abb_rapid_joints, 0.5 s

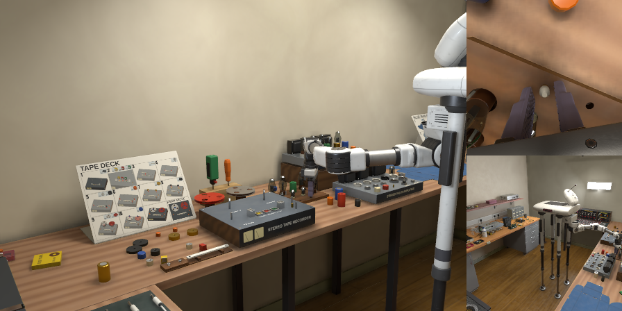R joints -60 87 91 95 -86 -89 108, 765 116 36, 0 0 -100, -61 80 0, 25. Torso joints 608. Base. Camera -560 1444 610, 81 -55 -21, -57 -82 -3
MoveAbsJ [-60.2,86.6,91.2,95.3,-86.4,-89.0,107.6], vmax, fine, tool0;
g_MoveTo 24.7;
Set_torso [608.3];
Set_base [0.0,0.0,0.0];

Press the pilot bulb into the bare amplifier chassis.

MoveAbsJ [-60.2,86.1,91.6,95.1,-85.7,-88.6,107.7], vmax, fine, tool0;
g_MoveTo 0.0;
Set_base [-0.1,-0.2,0.0];
